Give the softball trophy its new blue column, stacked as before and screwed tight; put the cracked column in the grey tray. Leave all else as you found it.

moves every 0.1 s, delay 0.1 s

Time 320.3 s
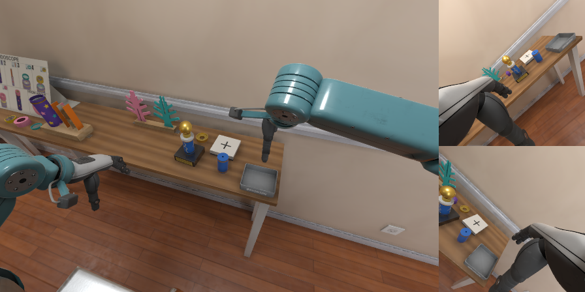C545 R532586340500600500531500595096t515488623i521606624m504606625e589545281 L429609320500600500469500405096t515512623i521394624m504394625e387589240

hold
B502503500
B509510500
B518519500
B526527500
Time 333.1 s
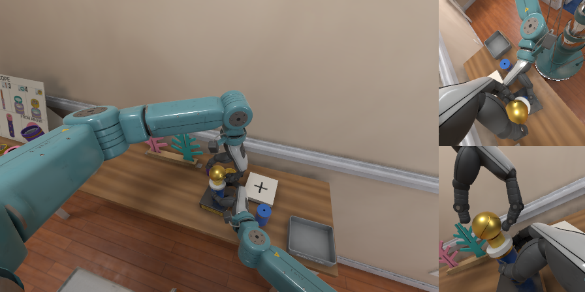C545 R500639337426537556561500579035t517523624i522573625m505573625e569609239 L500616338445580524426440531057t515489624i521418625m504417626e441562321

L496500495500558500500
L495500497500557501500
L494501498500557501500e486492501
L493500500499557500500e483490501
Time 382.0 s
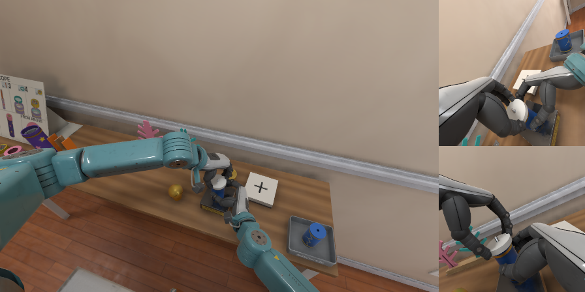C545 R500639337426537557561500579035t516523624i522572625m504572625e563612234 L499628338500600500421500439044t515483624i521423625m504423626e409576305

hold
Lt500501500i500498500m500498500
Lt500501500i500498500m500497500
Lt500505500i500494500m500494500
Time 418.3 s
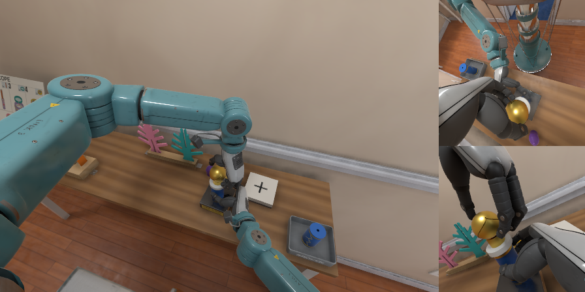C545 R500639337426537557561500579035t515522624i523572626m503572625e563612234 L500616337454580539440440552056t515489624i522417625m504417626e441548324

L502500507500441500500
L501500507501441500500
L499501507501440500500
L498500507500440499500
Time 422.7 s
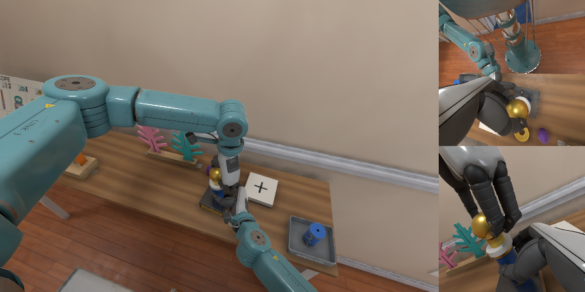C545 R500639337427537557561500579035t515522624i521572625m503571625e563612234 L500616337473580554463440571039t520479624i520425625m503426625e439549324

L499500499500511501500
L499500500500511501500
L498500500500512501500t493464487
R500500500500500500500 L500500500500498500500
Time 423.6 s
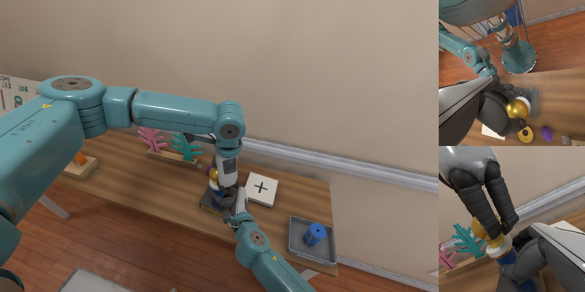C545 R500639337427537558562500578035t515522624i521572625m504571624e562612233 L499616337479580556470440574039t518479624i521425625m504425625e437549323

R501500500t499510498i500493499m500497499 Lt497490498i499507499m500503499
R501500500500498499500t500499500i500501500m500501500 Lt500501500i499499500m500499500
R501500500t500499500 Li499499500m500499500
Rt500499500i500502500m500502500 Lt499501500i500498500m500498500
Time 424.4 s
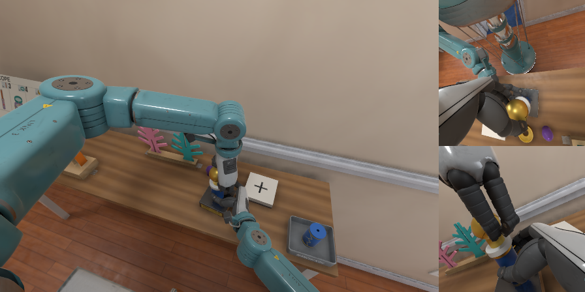C545 R500639337427538557561500579046t515516624i521577625m504576624e563612234 L500616337479580557471440574051t517485625i520419625m503420625e437549323

R506497495t500493500i500506500m500507500 L502492494t498506500i501496500m501496500
R513493490i500502500m500503500 L504482488
R521488484 L506469483i500501500
R527484479t500501500e535498484 L508459481
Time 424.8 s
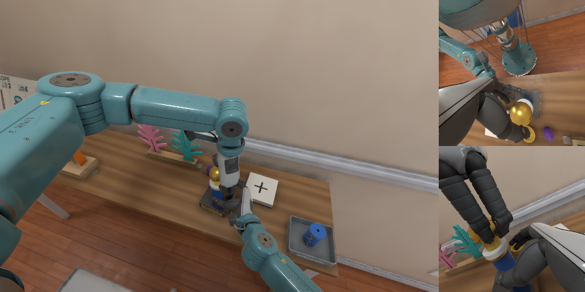C545 R504637334427538557561500579064t515507624i521586625m504586625e567612232 L501611334479580557471440574065t515494625i521413625m504414625e438547323

R529480477e539495483 L506453485
R527478478e536493484 L504453489
R521481483 L502461494
R515486489 L501472496
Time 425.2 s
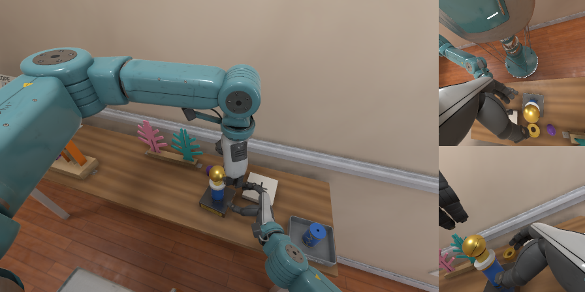C545 R516629325427538557561500579063t515508624i521586625m504586625e582610225 L503592328479580557471439574065t515494625i521413625m504414625e439538324

R508493495 L500485499
L500495500
hold
hold
hold
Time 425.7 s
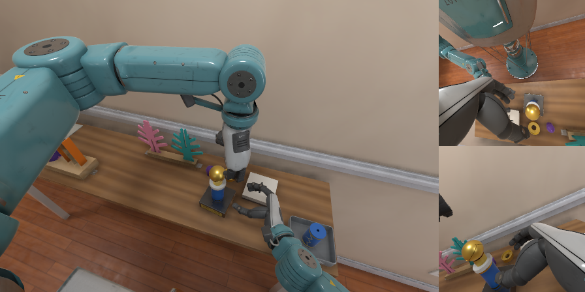C545 R519626323427538557561500579063t515508624i521586625m504586625e587609222 L503586327479580557471440574065t515494625i521413625m504414625e440534324

hold
L500500501
hold
hold
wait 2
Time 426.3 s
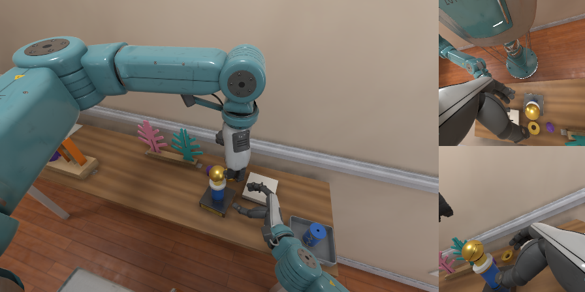C545 R519626323427538557561500579063t515508624i521586625m504586625e587609222 L503586327479580557471440574065t515494625i521413625m504414625e440534324

hold
hold
hold
hold
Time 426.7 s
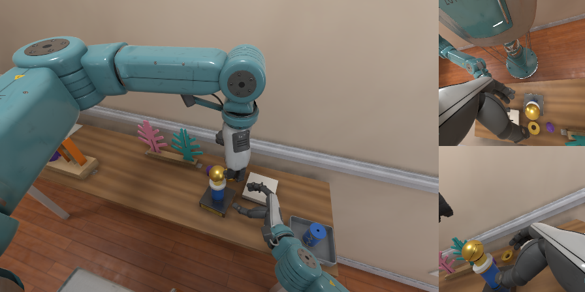C545 R519626323427538557561500579063t515508624i521586625m504586625e587609222 L503586327479580557471440574065t515494625i521413625m504414625e440534324

hold
hold
hold
hold
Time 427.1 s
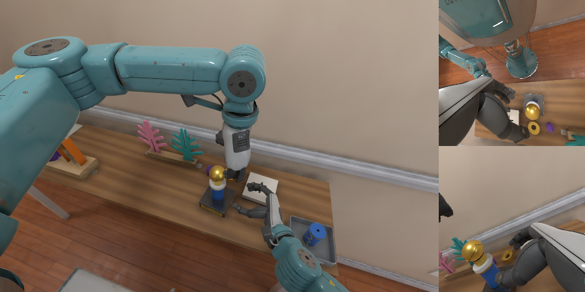C545 R519626323427538557561500579063t515508624i521586625m504586625e587609222 L503586327479580557471440574065t515494625i521413625m504414625e440534324

done
